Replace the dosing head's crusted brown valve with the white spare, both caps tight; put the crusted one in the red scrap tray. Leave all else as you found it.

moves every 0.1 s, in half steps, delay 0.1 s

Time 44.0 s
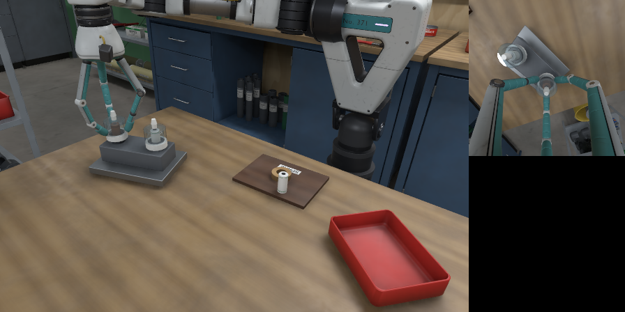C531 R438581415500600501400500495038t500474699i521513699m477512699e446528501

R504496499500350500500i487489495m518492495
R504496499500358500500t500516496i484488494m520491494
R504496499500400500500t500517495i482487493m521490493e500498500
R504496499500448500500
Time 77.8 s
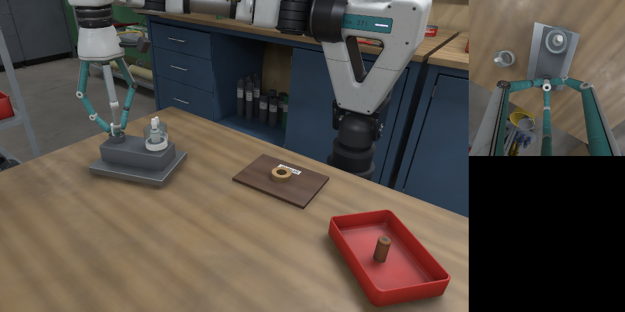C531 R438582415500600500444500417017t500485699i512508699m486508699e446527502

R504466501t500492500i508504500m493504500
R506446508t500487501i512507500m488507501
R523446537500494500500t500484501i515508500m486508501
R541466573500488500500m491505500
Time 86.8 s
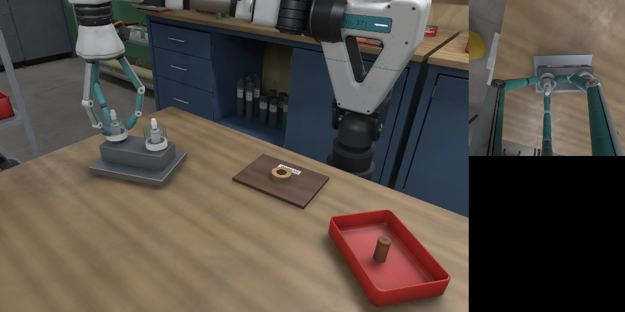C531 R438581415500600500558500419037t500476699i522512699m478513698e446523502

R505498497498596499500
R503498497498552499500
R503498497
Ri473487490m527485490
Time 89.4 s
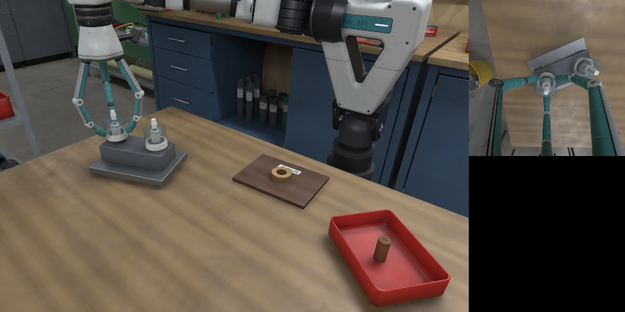C531 R438581415500600500543500410045t500471700i525514699m475514699e446524502

R504498501500358500500t500496500e499504502
R504496501500352500500t500499500
R504496501500350500500i501501500
R504496501500350500500
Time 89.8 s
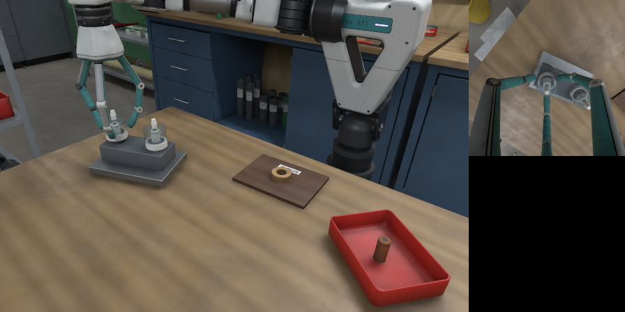C531 R438581415500600500596500472052t500467699i527516699m472516699e446524502

R502498501500350500500e500500500
R502496501500352500500
R504496501500352500500
R504496499500350500500
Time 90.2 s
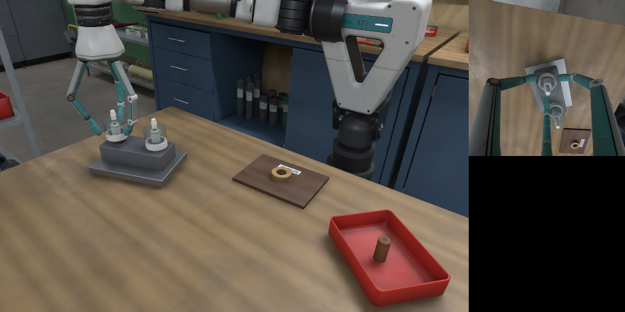C531 R438581415500600500582500557052t500467699i528516699m472516699e446525502

R502498499500350500500
R502498499500350500500
R504498501500350500500e499504502
R504496501498350499500
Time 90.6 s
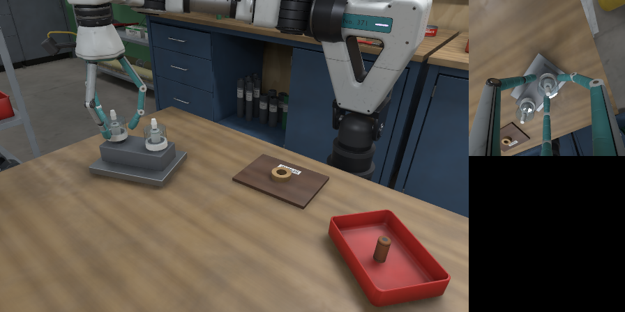C531 R438581415500600500506500600052t500467699i528516699m472516699e446526501

R504496501498350499500
R502496501498352499500
R502498501500352500500e500500500
R502496501500352500500
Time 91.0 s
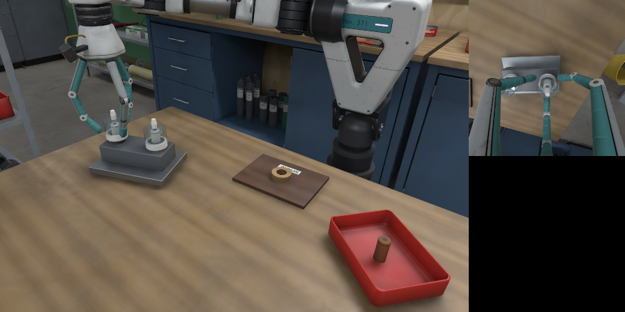C531 R438581415500600500426500567052t500467699i528516699m472516699e446526502

R504496501500350500500
R504496501500350500500
R502498501500350500500
R502498499500350500500
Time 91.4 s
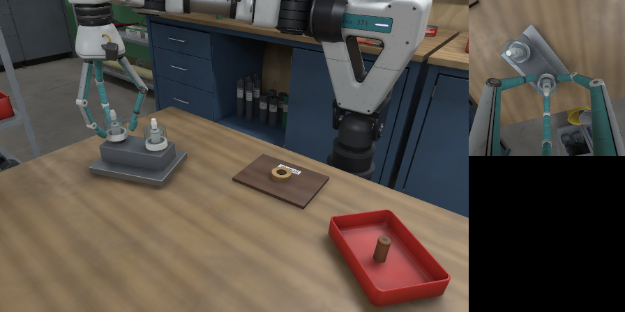C531 R438581415500600500401500484052t500467699i528516699m472516699e446526502

R504498499500350500500e500500500
R504498501500358500500
R504496501500400500500
hold
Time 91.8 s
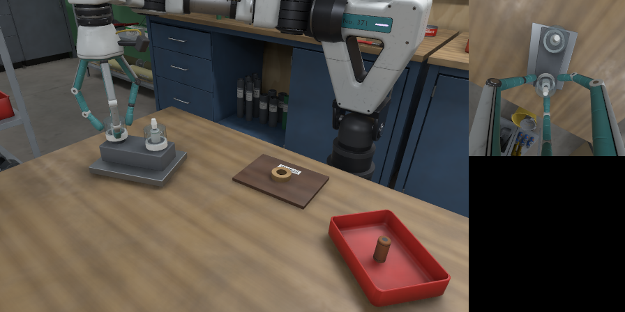C531 R438581415500600500449500414052t500467699i528516699m472516699e446527501

R502498501500484500500
hold
hold
R504496501500504500500t500502500i498499500m501499500
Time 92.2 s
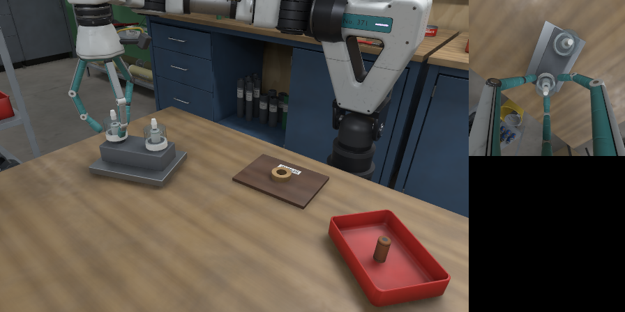C531 R438581415500600500461500408052t500467699i528516699m472516699e446527502

R504496501500510500500t500505500i496498500m503498500
R504496501500518500500
R504498501500526500500t500504500i497498500m503498500
R504498499500550500500t500499500i497498500m503499500
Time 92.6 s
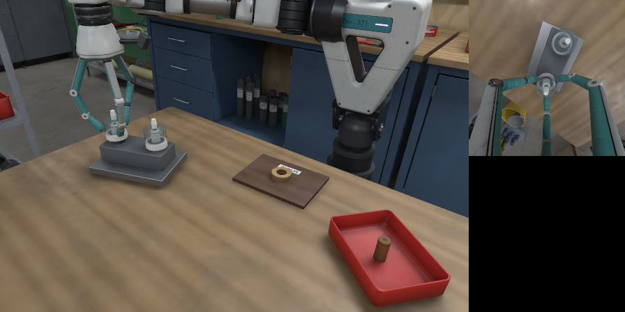C531 R438581415500600500455500411044t500471699i525514699m475514699e446527502

R504498499500576500500t500503500
R502498499499608502500t500513497i486492496m514491496
R504498501502630501500t500522493i475486491m525484491
R504496501500644500500t500523492i474485489m528482489e500496500
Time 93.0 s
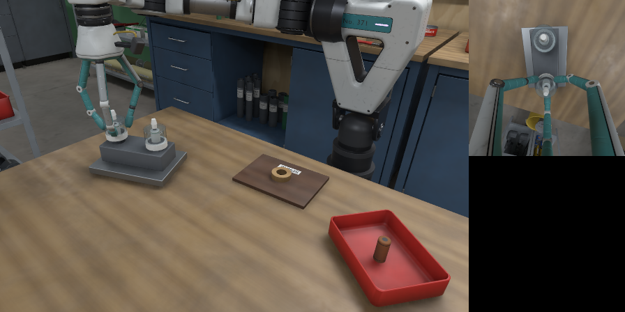C531 R438581415500600500418500442038t500474699i520512699m478514699e446527502

R504496501500648500500t500519494i478487491m523484491
R504496501499648502500t500515496i480488493m520485493
R504496501499648502500t500514496i482489493m519485493
R504496499500650500500i482490494m518486493e500498500
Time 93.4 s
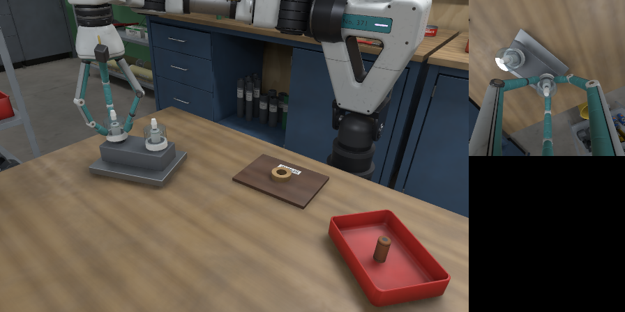C531 R438581415500600500403500526037t500475698i520512698m479515699e446526502

R504496499500650500500t500513496i483490494
R504496499500650500500i482490494m517486494
R504496499500650500500t500512497
R504496499500650500500e501496504
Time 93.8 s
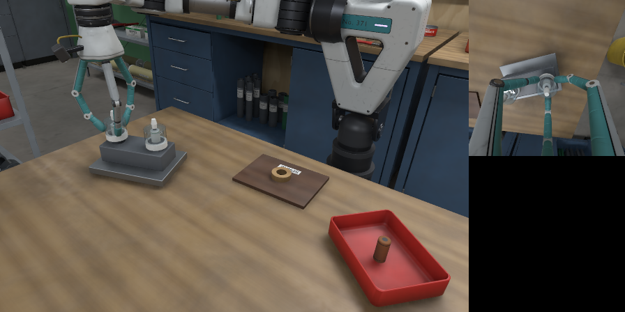C531 R438581415500600500460500592037t500476698i521512698m479516699e446526502

R506496500500650500500
R507496498499650502500
R505496497499650502500
R505496497500650500500i482492494m515486494
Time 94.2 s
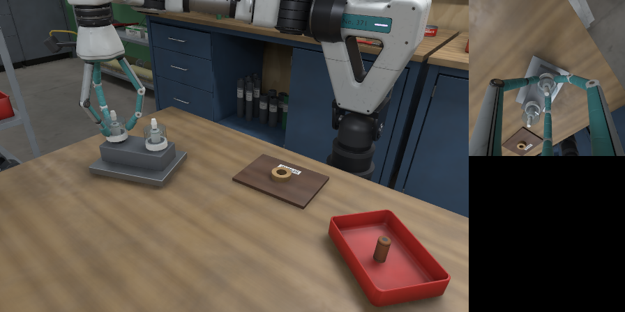C531 R438581415500600500547500588037t500475698i521512699m480515699e446525502

R505496497500650500500e500498500
R505496497500650500500i481492494
R505496497499650502500m514486494
R503496497499648502500
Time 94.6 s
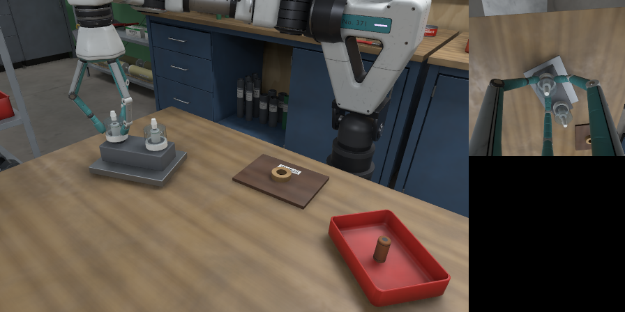C531 R438582415500600500598500518037t500475698i521512698m479515699e446525502

R503496497499648502500i481493494e501496504
R503496497500650500500
R503496497500650500500
R503496497500650500500
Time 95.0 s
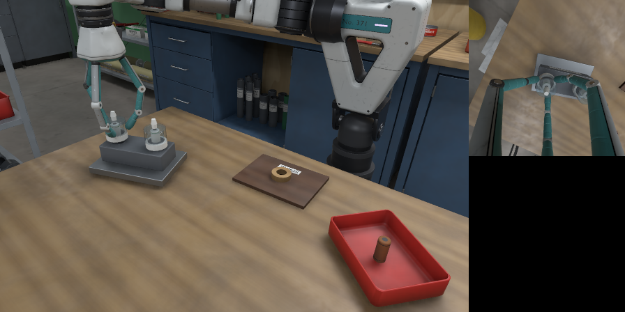C531 R438582415500600500576500435037t500474699i521512698m479514698e446524502

R503496497499642502500
R502496499499600502500t500514496i481493494m516487494
R502496499500552500500
hold
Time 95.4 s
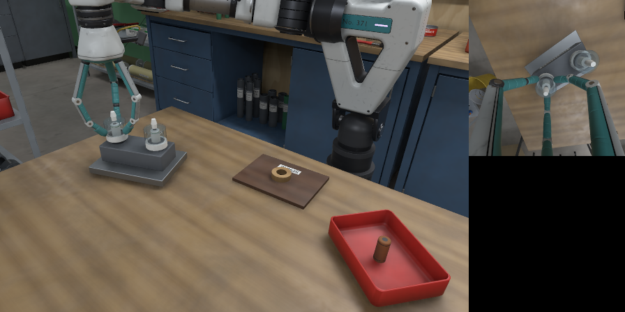C531 R439582415500600501511501401037t500474699i520512698m479514699e446524502

hold
Rt500516496i481492494m518487494
Rt500512497i485494495m513490495
R502496501499496502500t500504499i495498499m505497499
R502496501499492502500t500499500i501500500m499500500
R502496501499484502500t500499500i501501500m499501500
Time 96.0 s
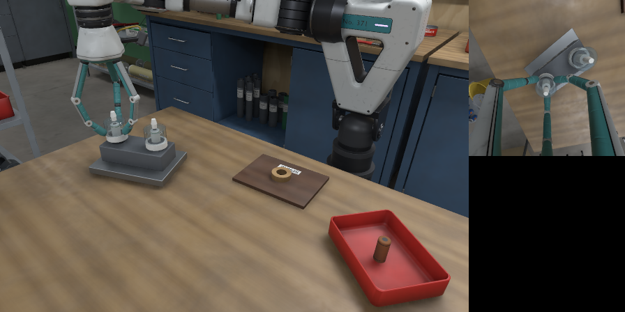C531 R439582415500600501508500400038t500473699i521512698m478514699e446524502

R502496501500474500500t500498500i501501500m499501500e501496504
R502496501500450500500t500498500i501501500m498501500
R502496501500424500500t500497500i502501500m498501500
R502498499500394500500t500499500i502501500m498501500
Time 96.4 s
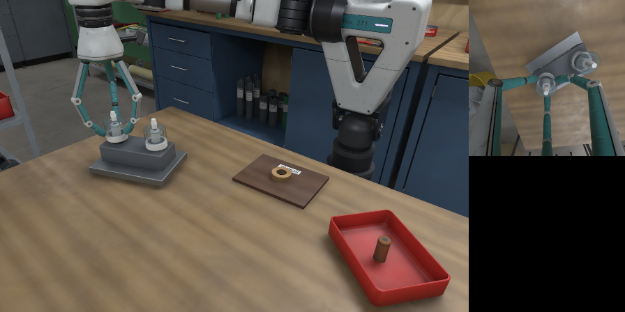C531 R438582415500600500523500403043t500471699i523514699m476515699e446524502

R502498501500370500500
R504498501500356500500i502501500m499501500
R504498501500352500500t500499500i503501500m498500500e499502502
R504496501500352500500
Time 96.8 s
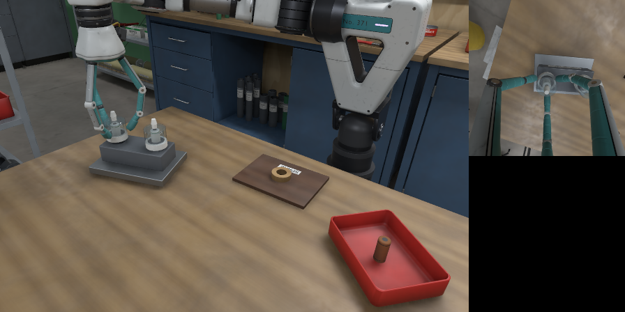C531 R438582415500600500581500442047t500469699i525515699m474516699e446525502

R502496499500350500500i502501501
R504496501500350500500t500499501m499500501
R504498501500350500500
R504498501500352500500e500500500
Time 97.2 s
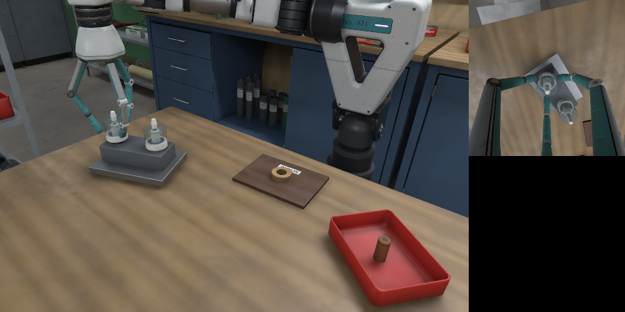C531 R438582415500600500596500527051t500468699i528516700m473516699e446525502

R502498501500350500500
R502496499500350500500
R502496499498350499500
R504498501498352499500
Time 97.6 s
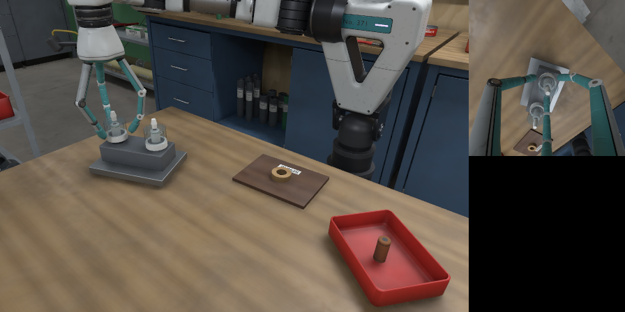C531 R438582415500600501539499592052t500468700i528516700m472516700e446525502

R504498501500352500500
R504498501500350500500e500500500
R502496499500350500500
R502496501498350499500
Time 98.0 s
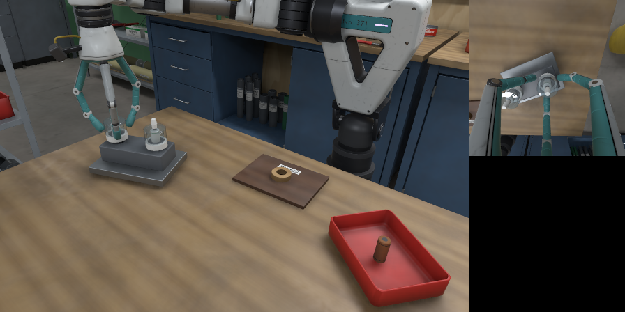C531 R438582415500600500453500588052t500468700i528516700m472516700e446526502

R502496501498350499500
R504498501500350500500
R504498501500350500500
R504498499500352500500e500500500
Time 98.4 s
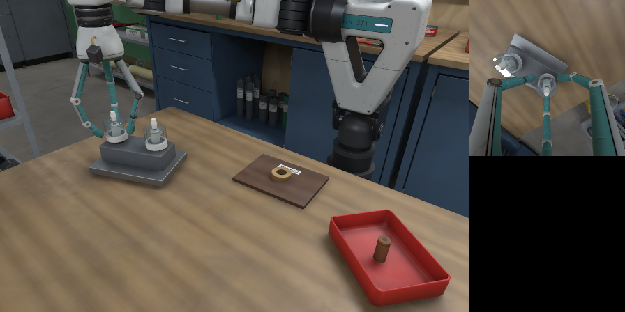C531 R438582415500600500402500517052t500468700i528516700m472516700e446527502

R504498501500352500500
R502496501500352500500
R504496501500358500500
R502496501500400500500
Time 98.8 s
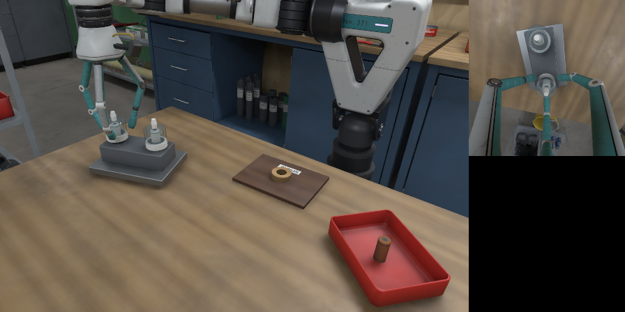C531 R438582415500600500425500434052t500468700i528516700m472516700e446527502

R504498501500448500500
hold
hold
hold
